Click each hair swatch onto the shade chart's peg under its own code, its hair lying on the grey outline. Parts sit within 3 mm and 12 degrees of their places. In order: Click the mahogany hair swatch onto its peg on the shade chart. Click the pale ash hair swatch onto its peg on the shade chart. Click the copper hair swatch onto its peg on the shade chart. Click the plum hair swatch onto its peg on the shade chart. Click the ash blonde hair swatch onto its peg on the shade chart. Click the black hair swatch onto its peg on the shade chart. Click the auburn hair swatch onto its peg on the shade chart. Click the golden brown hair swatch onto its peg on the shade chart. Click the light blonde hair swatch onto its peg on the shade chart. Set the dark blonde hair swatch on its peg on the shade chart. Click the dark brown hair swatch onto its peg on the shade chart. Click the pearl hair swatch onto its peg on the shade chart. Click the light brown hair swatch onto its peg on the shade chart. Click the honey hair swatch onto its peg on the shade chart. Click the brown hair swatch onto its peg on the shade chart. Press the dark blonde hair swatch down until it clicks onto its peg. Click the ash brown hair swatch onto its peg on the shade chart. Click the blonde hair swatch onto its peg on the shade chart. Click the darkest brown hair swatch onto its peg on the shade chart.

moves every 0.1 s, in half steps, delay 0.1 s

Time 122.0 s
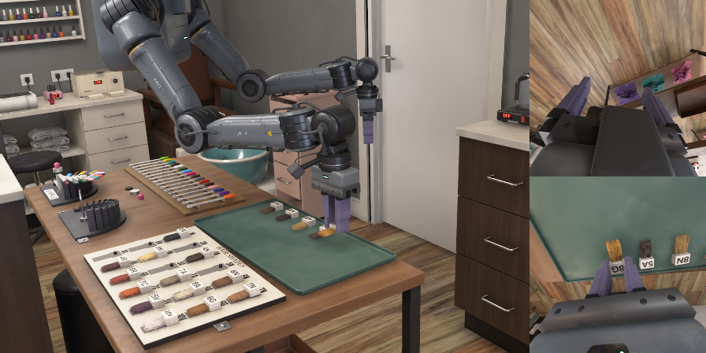C518 R524618529500600500444500583025e452578587 L574617701500600500485500401094e487572724

R402500501502502501500e432536520
R400502500
R401502498499502502500
R400502500
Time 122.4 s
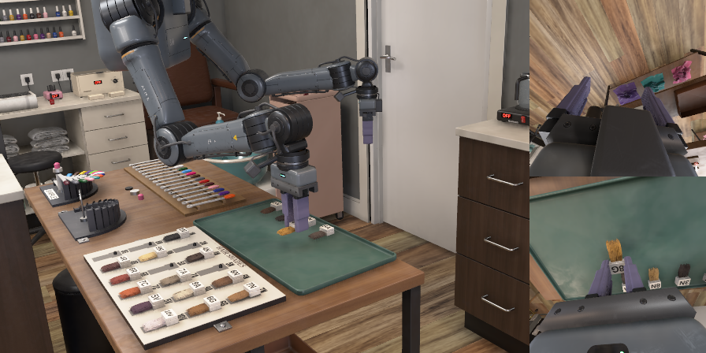C518 R502617530501600500445500584025e437585592 L574617701500600500485500401094e487572724

R400500500502502501500
R402500499502504501500
R402500499
R401502498
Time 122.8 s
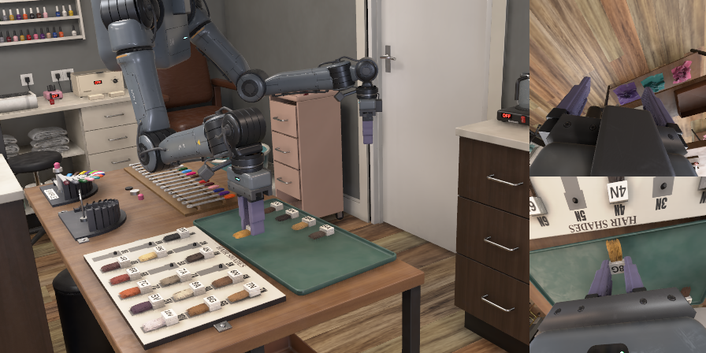C518 R479617530500600500447500585025e426589600 L574617701500600500485500401094e487572724

R402502501500502500500
R402500501
R402500499499502502500
R402500499e465504525
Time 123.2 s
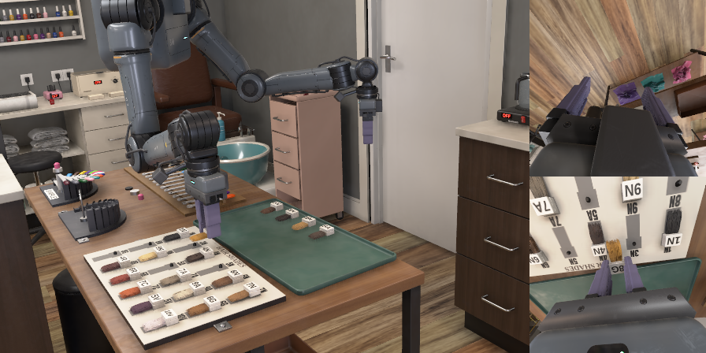C518 R457617530501600500448500585025e418591608 L574617701500600500485500401094e487572724

R402500499500502500500
R401500498502504501500
R402500499
R402502499499502502500
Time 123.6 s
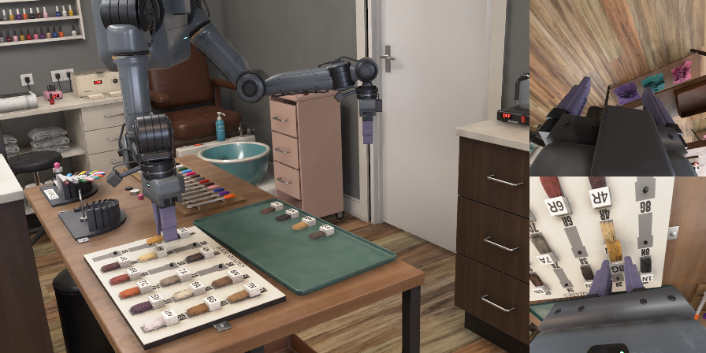C518 R435617530501600501450500587025e414592613 L574617701500600500485500401094e487572724

R407502499
R416504499500502500500
R438510499
R462516500
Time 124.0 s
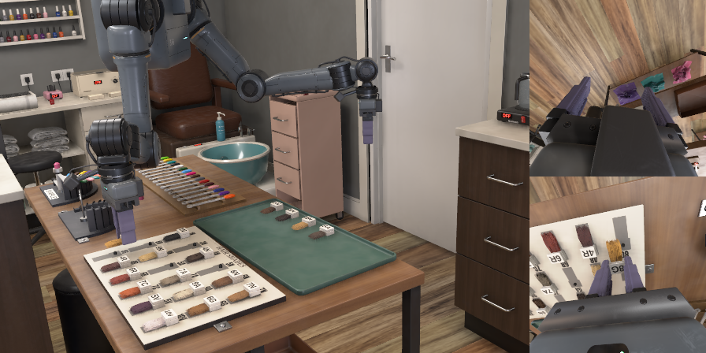C518 R415618530501600500451500587025e414592616 L574617701500600500485500401094e487572724

R482516500
R496510500
R500504500
hold
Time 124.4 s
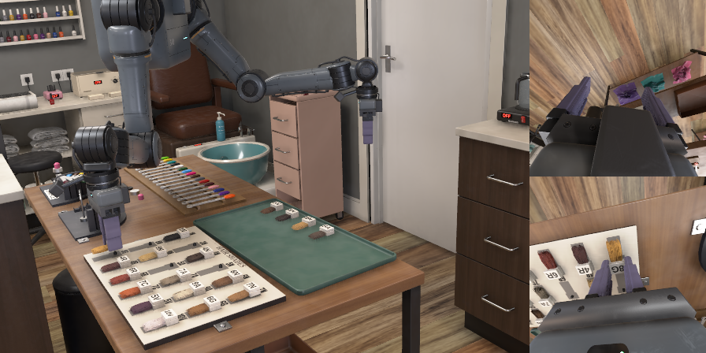C518 R412621530500600500451500587025e414592616 L574617701500600500485500401094e487572724

hold
hold
R503506499
R503510499
R502514501
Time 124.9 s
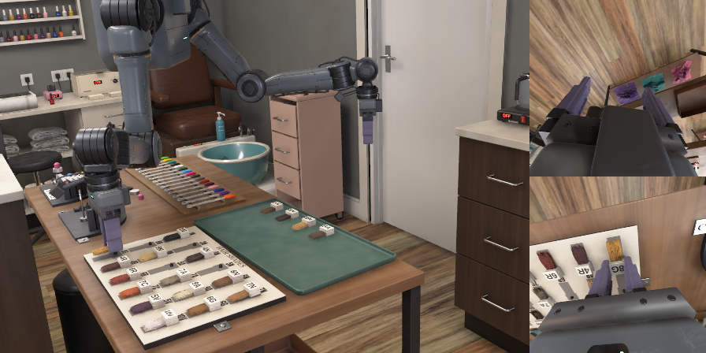C518 R412622530500600500451500587025e414592617 L574617701500600500485500401094e487572724

R500518500
R500524500499502502500
R501526498
R500530500500500500500
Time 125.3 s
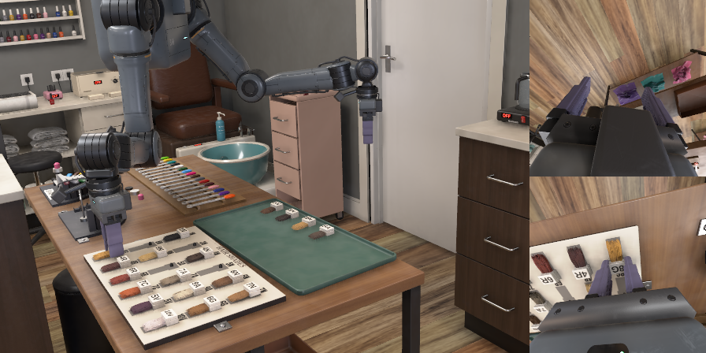C518 R412624530500600500452500588025e413591618 L574617701500600500485500401094e487572724

hold
R501514498
R501500498
R501496498
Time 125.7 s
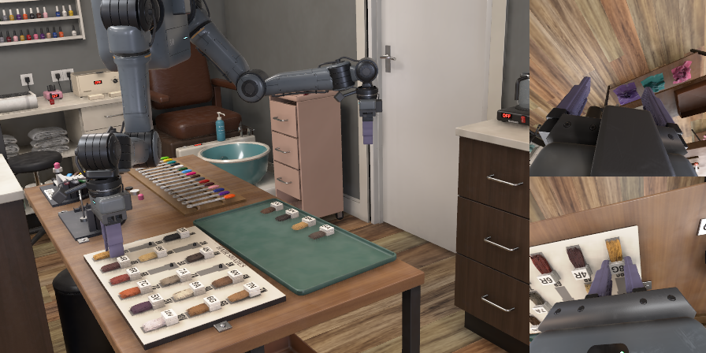C518 R412625530500600500452500588025e413592617 L574618701500600500485500401094e487572724

hold
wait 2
R501496498500500500516
hold
hold
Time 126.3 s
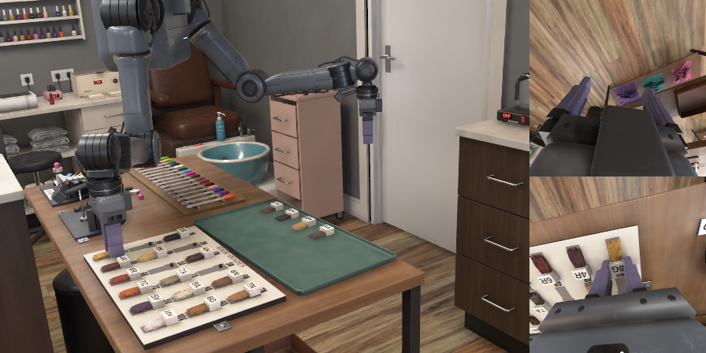C518 R412625530500600500452500588025e413592617 L574617701500600500485500401094e487572724

hold
hold
hold
R499500502
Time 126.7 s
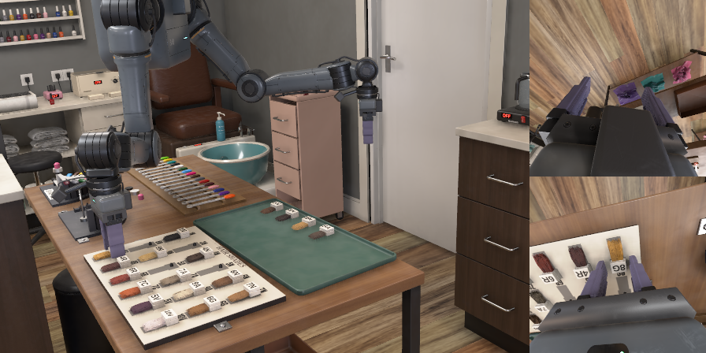C518 R412624530500600500452500588041e413592617 L574617701500600500485500401094e487572724

R502486501
R509472504500498500500
R529472518
R553478537
